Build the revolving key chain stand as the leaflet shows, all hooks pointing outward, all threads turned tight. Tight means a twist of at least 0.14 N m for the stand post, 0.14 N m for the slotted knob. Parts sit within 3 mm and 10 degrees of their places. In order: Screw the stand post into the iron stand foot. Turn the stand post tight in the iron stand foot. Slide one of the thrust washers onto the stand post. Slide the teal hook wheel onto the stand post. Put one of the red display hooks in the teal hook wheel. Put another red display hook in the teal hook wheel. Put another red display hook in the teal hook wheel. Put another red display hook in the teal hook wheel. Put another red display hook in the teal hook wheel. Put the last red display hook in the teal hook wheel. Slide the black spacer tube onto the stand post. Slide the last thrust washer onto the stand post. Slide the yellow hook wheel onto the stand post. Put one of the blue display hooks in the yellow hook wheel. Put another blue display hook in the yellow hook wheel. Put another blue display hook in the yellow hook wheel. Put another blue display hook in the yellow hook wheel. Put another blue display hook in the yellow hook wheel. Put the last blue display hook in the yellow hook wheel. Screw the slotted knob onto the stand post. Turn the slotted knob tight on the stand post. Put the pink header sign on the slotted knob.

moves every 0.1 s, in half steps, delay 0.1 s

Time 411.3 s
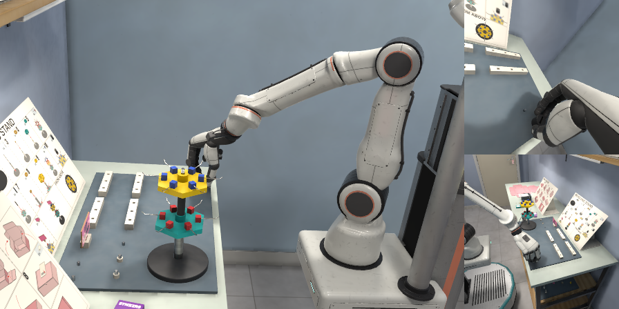C523 R495666592499600501432499573023t522543677i534586679m509589678r486557594l470555584e605552535

Rt500508498i499497499m500497499r500500498l500500499
Rt501513496i499496498m499494498r500500496l501500496
Rt501512497r500500496l501501496
R502494500i499494498r500500496l501501496
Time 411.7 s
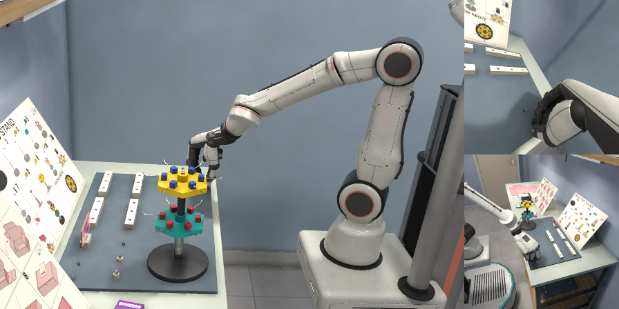C523 R495666592499600501432499573021t521545677i534586678m509589678r486557591l470556582e605552535

R500484500m500494498r500500496l501501496
R500468500500496500500r500501496
R498456498500486500500r500501496l500501497
R498446494500476500500r500501496l500501497
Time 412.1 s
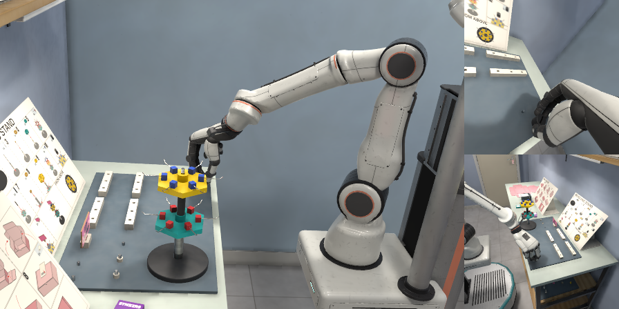C523 R495663592499600501431499572021t521545677i534585678m509589678r486557587l470557578e606552534

R495440488500468500500t501511497r500501496l500501497
R493440482498464500500t501513496i499493498m500493497r500501496l500501497
R490438475498460500500t502515496i498492498m500492497
R486438463498456500500r499502498l500501498
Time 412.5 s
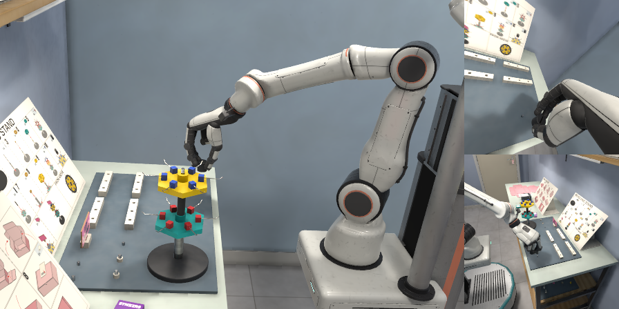C523 R494649589499600501415499553020t521545676i534585678m509589678r486558582l469558574e612552531

R483436451498452500500
R478434437498446500500r499502499
R473434424498442502500
R467438416496440502500
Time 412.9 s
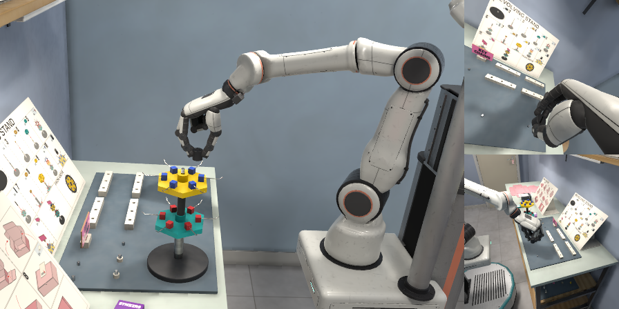C523 R489635577499600502402499518020t521545676i534585678m509589678r485560580l469559572e614553530

R468444410496442500500
R470450408496444500500
R474448404496442500500
R478450404496442500500
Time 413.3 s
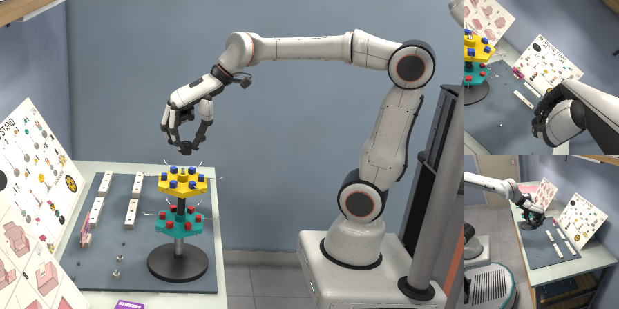C523 R483624560499600501402499480020t521545676i534585678m509589678r485560580l469559572e611552532

R482450405496442500500
R486448401496442498500
R492448401496442498500
R496450404494444498500
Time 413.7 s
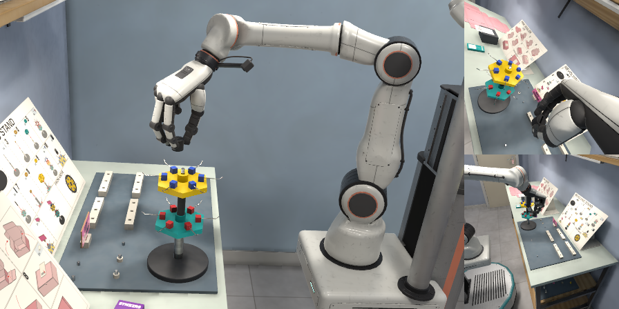C523 R479612537499600501423500436020t522545676i534585678m509589678r485560580l469559572e603552536

R500450402494444498500
R504452400496442498500
R508454402498442498500
R508458402496440498500
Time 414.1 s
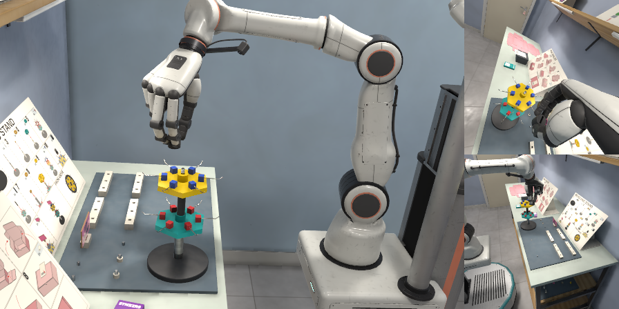C523 R479601516499600500457499410020t522545676i534585678m509589678r485560580l469559572e592552538

R510466402496436498500
R509486416498436498500
R506506430498440498500
R505522456498454496500
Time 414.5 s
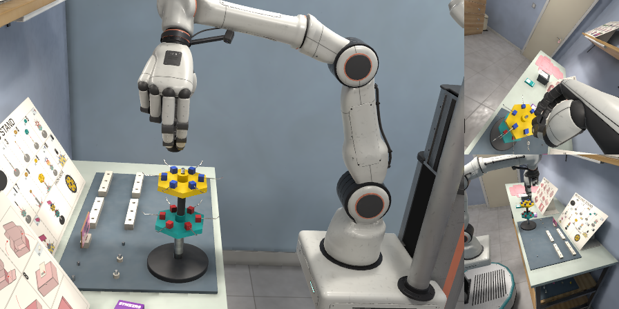C523 R481596496499600499503499400020t522545676i534585678m509589678r485560580l469559572e578555536

R503526480498470496500
R502520494498484496500
hold
hold
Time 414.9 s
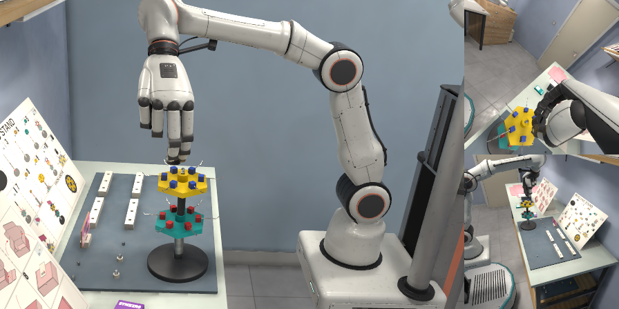C523 R481600492501600499523498403020t522545676i534585678m509589678r485560580l469559572e569558533

hold
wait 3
R504498504
hold
hold
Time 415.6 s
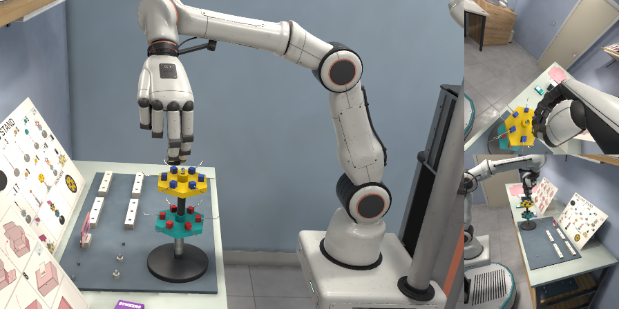C523 R481600492501600498523498403020t522545676i534585678m509589678r485560580l469559572e568558533

hold
R512500505500502500500
R524502507500504500500
R528504508500504500500
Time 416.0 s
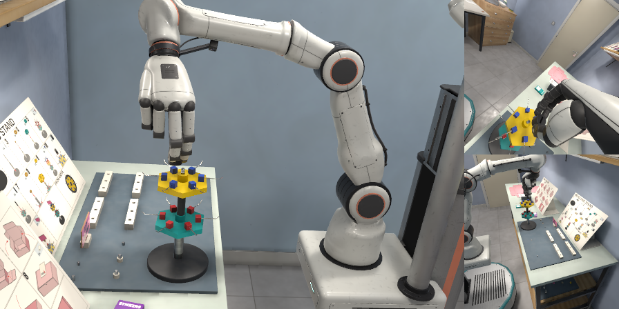C523 R483601492502600498522498402020t522545676i534585678m509589678r485560580l469559572e569557534

R524508507
R514514505500502498500
R506514502
R502510502
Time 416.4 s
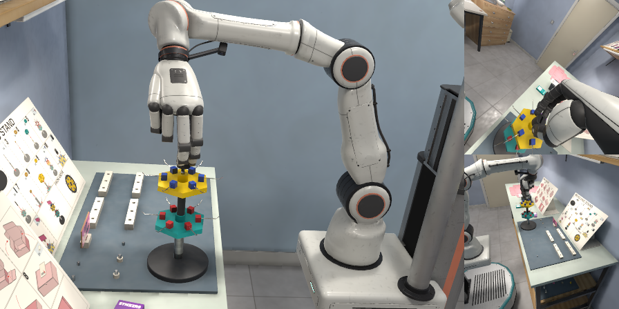C523 R486603493502600498520498402020t522545676i534585678m509589678r485560580l469559572e575555534

R502508502
hold
hold
hold
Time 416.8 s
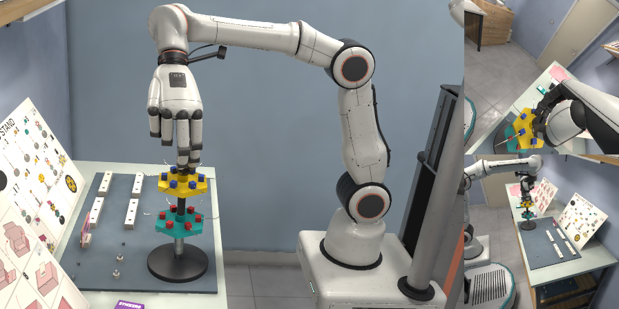C523 R486605493502600498520498402020t521545676i534585678m509589678r485560580l469559572e575555534

R502502502
R502504502
R502502502500510500500
R504502502500522500500
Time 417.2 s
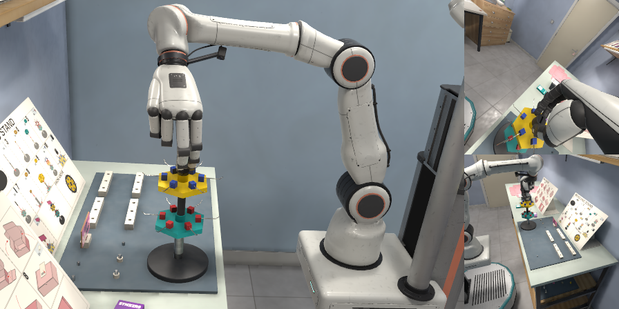C523 R486605493502600498519498402020t521545676i533585678m509589678r485560580l469559572e575555534

R504502500500536500500
R504502500500546502500
R504502500500560502500
R504502500502570502500
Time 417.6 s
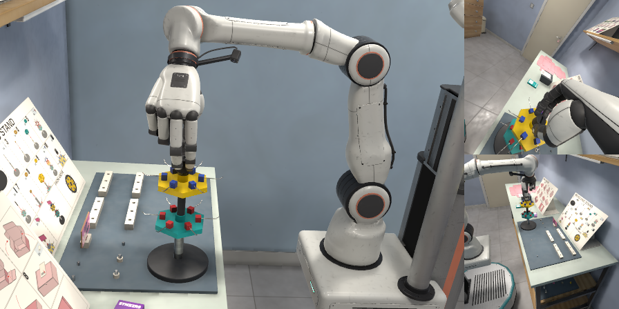C523 R486605493502600498495498400020t521545676i533585678m509589678r485560580l469559572e584553535

R504502500502574502500
R504502500500574502500
R504502502500570502500t504514496m499492497r500501499
R504502500502566502500
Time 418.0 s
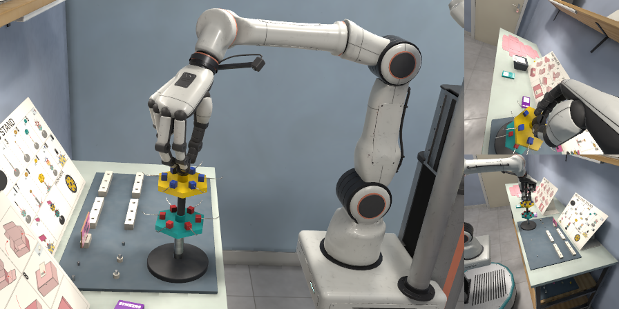C523 R487605493502600498440499420020t521546676i533585678m509589678r485560580l469559572e601552537

R502502500502562502500
R502502502502560502500
R502502502502558502500
R502502500502556502500
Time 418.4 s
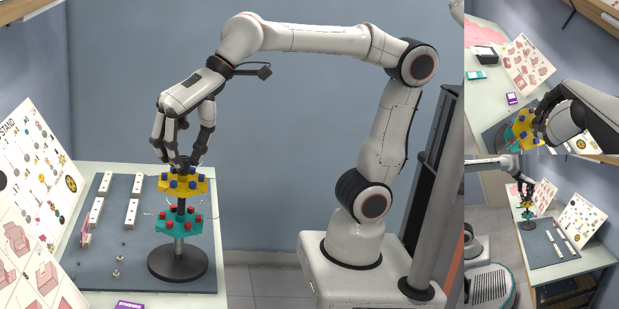C523 R486605492500600498413499450020t522546676i534585678m509589677r486561580l469559572e612552539

R502502500502556502500
R502502500502558500500
R502502500502564500500
R502502500502570500500
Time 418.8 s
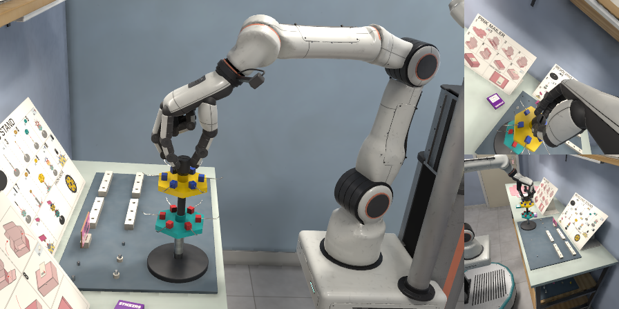C523 R486605492499600498400498497020t522546676i534586678m509589677r486561580l469559572e614553542

R502502500502572498500
R500502500502574498500
R500502500502574498500
R500502500502576496500t500514497i499491497
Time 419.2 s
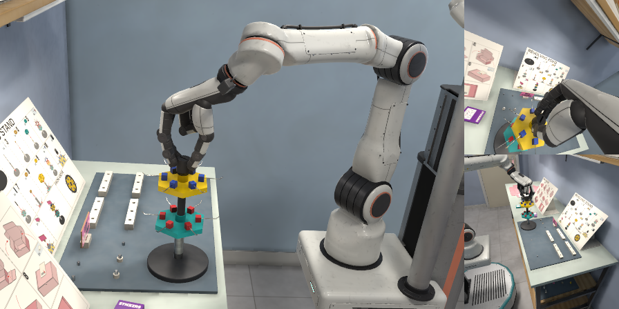C523 R486605492497600499409498542020t523546676i534586678m509589677r486561579l469559572e606552540

R500502502502576496500
R500502502502574496500
R502504500502566496500
R502504500502554496500
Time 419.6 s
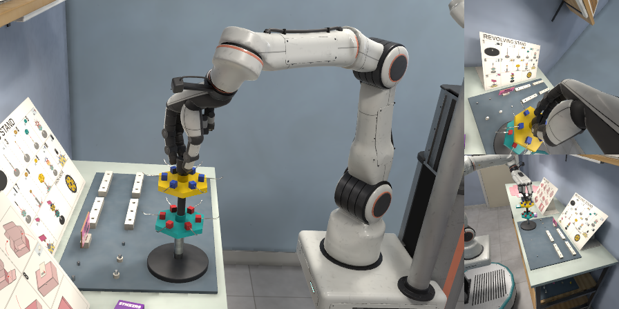C523 R486605492497600500451498587020t522545677i534585678m509588677r486561579l469559572e592552529

R502504502502542498500
R502504502500530498500
R504504502500516498500
hold
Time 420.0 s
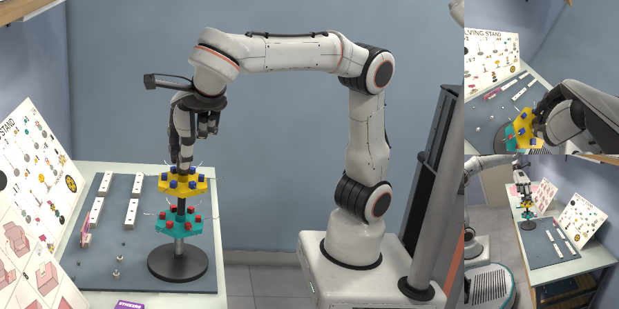C523 R485605492498600501477498597020t522545677i534585678m509589677r486561579l469559572e582555522

hold
R502500500t501511497i499494498m500495498
R500498498500496498500t500504499i500498499m500498499
R500498498500488498500t500499500i500501500m500501500
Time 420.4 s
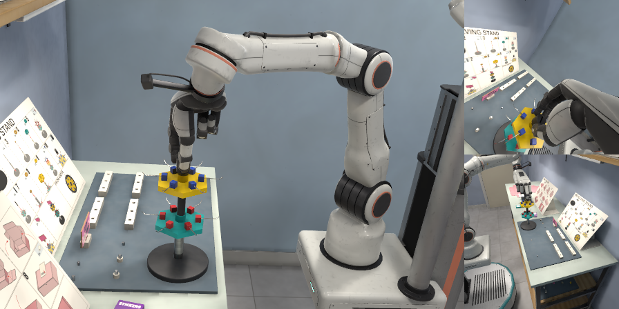C523 R485605492498600502478498597020t522545677i535585678m509589677r486561579l469559572e581555521

R502498500500480500500t500498500i500501500m500501500
R504498502500466500500t500497500i499501500m500501500
R504496502500454500500t500497500i500502500m500502500
R504496502498442502500t500494500i500507500m500506500r500499502l500499502
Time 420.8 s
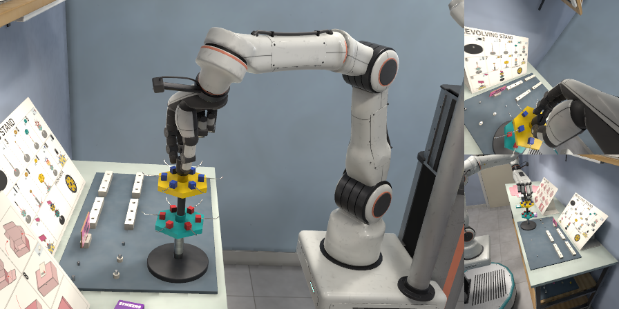C523 R485605492499600502459498591025t522543677i534588678m509591678r486561579l469559572e585554524

R504496502498430502500t500494500i499510499m500508500
R504496504498426502500i499507500m500506500r500497508l501497507
R504496504498426502500m500501500r500498506l501498505
R504496504498424502500m500498500l501498508
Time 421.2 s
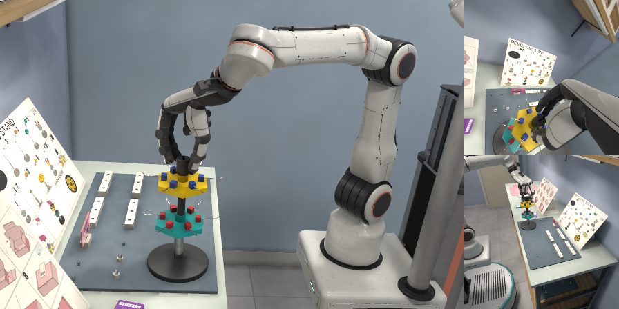C523 R486605492500600501419499559039t522537677i534597678m509599678r486558585l469557577e598552534

R504496504496424504500i500499500r500500503
R504496504496428504500r500500503l501499505
R504496504496432504500r500500503l501500503
R502496504498436502500r500500503
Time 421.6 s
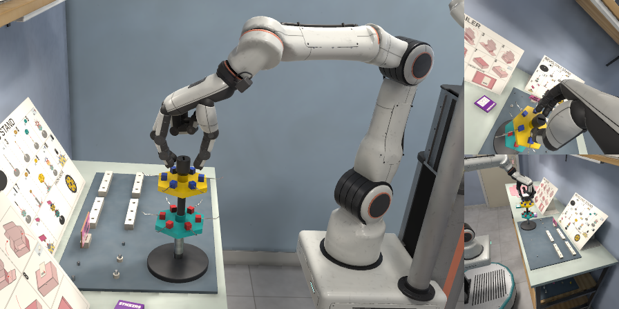C523 R486605492500600500401500514038t522537677i534596678m509597678r486558589l469555583e610552542

R502498504498442502500r500500503
R502498504496444502500
R502498506496444502500r500499502
R500498506498442502500
